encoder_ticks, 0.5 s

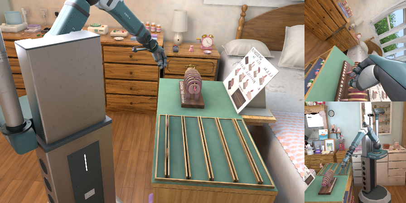R joints 91 30 102 1 -25, 51 -636 211, -26 -21 -94, 33 -94 12, 8, tips 15 35 125, 21 59 125, 4 59 125. Torso joints 591. Base. Camera -827 334 706, 61 -63 -49, -70 -71 3
3080,2392,3207,2060,1762,8,15,35,125,21,59,125,4,59,125,591,0,0,2048

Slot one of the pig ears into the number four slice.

3088,2248,3397,2097,1960,9,16,35,125,21,59,125,4,58,125,591,0,0,2048
